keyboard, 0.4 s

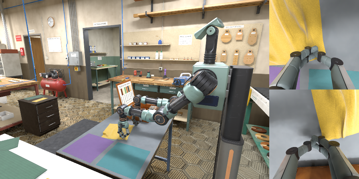R 15 629 1235, -5 100 -6, -90 -2 43, 0, tips 0 -4 144, 12 1 146, -12 2 145. L -87 642 1049, 1 100 7, 90 3 -42, 0, tips 0 5 143, 12 2 145, -12 -3 145. Base. Camera 1458, 0 24 97, 100 0 0

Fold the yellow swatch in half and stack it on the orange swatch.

R> a36 f1 w4 i2 l1 L> f1
